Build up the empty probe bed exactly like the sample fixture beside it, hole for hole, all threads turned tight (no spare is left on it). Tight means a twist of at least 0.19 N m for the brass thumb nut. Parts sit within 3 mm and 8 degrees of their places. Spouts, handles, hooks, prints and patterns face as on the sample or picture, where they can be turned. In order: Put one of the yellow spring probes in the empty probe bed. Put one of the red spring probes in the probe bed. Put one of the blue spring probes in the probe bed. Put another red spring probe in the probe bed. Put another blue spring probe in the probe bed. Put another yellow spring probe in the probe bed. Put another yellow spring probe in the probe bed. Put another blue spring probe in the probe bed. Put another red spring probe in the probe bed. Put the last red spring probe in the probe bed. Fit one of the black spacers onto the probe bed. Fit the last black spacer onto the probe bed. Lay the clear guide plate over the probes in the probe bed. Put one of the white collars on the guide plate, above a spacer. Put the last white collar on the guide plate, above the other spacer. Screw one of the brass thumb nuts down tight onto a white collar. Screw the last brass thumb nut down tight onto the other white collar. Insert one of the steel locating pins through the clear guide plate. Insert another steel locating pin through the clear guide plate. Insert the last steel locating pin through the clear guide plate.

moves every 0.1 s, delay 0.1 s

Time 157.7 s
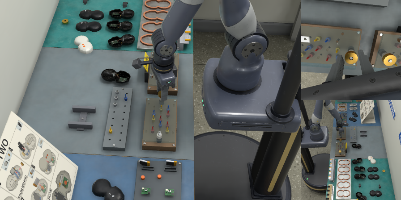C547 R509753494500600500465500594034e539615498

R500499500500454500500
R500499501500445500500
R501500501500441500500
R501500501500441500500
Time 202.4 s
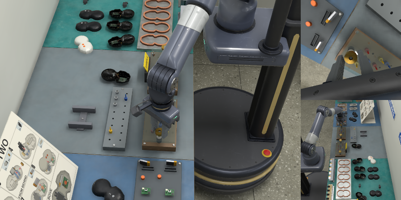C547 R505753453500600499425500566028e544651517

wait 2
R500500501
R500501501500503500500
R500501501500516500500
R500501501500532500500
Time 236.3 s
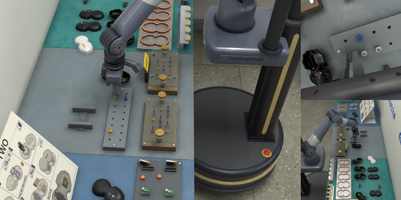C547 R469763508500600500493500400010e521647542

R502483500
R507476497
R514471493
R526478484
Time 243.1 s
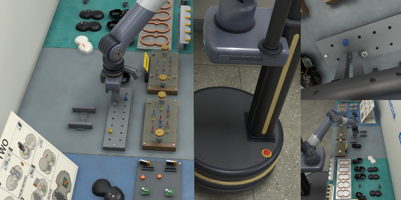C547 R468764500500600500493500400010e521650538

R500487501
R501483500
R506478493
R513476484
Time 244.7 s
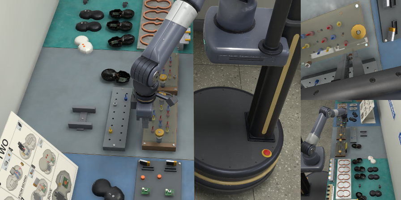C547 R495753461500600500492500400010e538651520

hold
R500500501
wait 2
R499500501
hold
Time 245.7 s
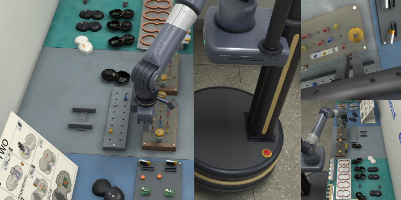C547 R495755460500600500493500400010e538653519

R500506501
R501506501
R501506501
R501505501
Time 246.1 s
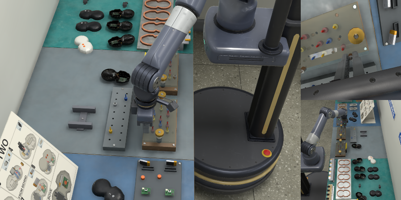C547 R495758460500600500492500400010e538654518

hold
hold
R501503501
R501501501500500500510
R501500501500500500509
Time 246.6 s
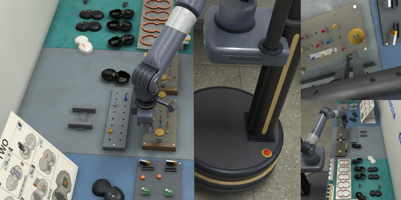C547 R495758460500600500492500400010e538654518

hold
hold
R500497501
R500489501
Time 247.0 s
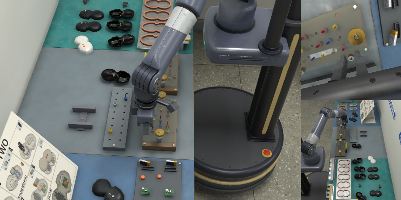C547 R495758460500600500493500400019e538654518

R499480502
R493476510
R485477520
R475485531
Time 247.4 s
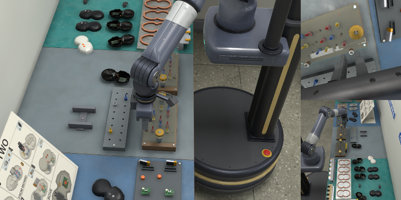C547 R494753460500600500493500400019e538650521

R469494539
R467500542
R469500540
R470501538
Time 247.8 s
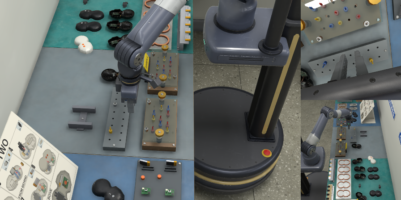C547 R481748476500600499493499400019e532646529

R475504531
R481511525
R487517518
R493518510
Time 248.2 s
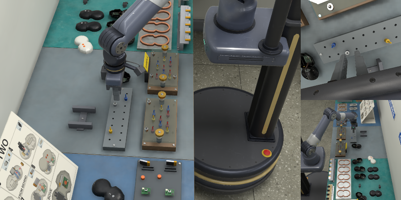C547 R471749489500600499492499400019e526646536

R497516505
R499511503
R500506502500500501500
R501503501
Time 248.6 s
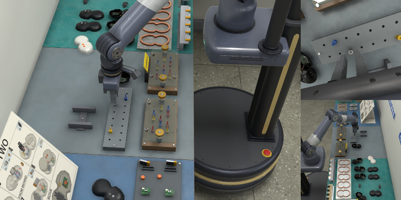C547 R468757493500600500493500400019e523650536

hold
hold
hold
R501502500
R501506500
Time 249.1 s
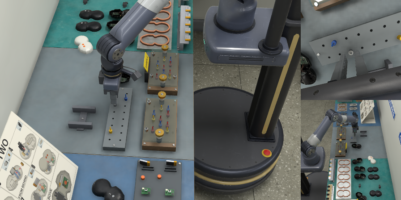C547 R468758493500600500493500400019e523650535

R501509501
R500510501
R500509501
R501507501
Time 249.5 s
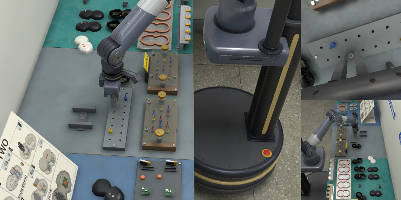C547 R468762493500600500493500400019e522652535

R501503501
hold
R500499500500500500481
hold
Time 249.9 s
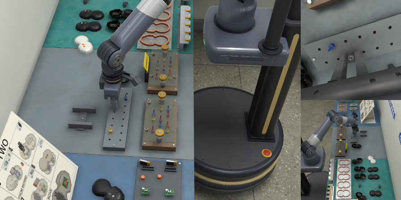C547 R468764493500600500493500400019e521653534

R501499501
hold
R501498501
R501495501
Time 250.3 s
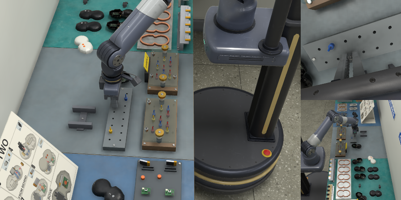C547 R468764493500600500493500400010e521654534

R501491501
R501487501
R502483500
R504476498
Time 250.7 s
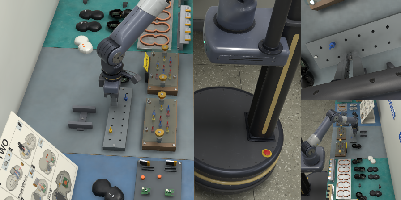C547 R468761493500600500493500400010e522652535

R509471495
R522475486
R534484477
R541492472
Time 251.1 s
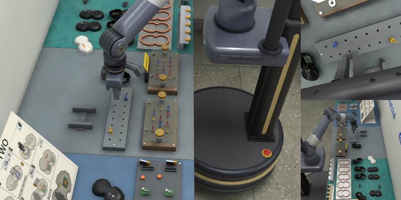C547 R472751490500600500493500400010e527645535

R542497472
R543499472
R543499471
R541499472
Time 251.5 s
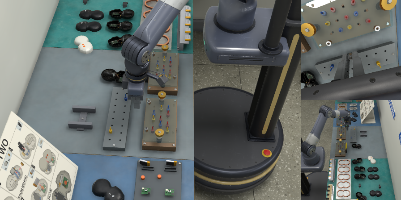C547 R490749477499600500493500400010e537642529

R538499474
R534499477
R531500479
R526502483
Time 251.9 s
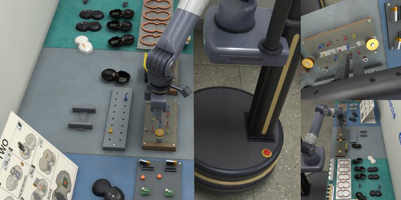C547 R506749465499600500493500400010e545642524

R522504486
R514508491
R508511496
R503509499
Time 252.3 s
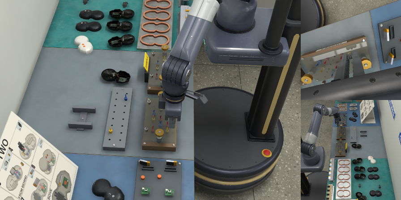C547 R516751459499600500493500400010e550643520

R501505501
hold
hold
hold
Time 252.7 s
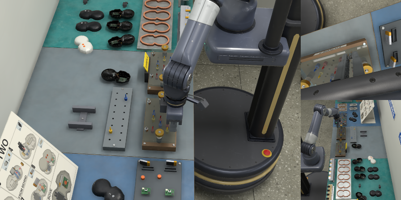C547 R516754458500600500493500400010e549645518

R500501500
R500503499
R500505500
R500506501
